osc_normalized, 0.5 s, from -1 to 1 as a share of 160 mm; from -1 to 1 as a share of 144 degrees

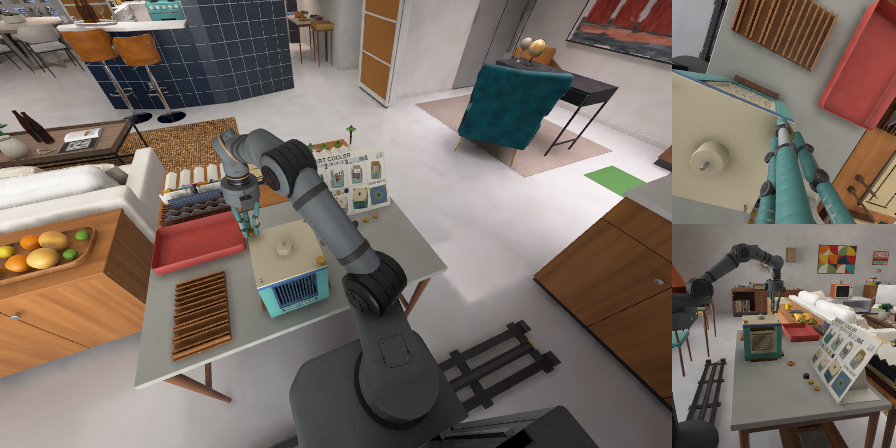R 617 208 254, -4 11 -99, 39 92 8, 25. Base. Camera 13 139 874, 62 -25 -74, -37 -93 0

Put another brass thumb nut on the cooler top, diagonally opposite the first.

[-0.001, -0.005, -0.023, 0.000, 0.000, 0.000, 1.00, 0.000, 0.000, 0.000]
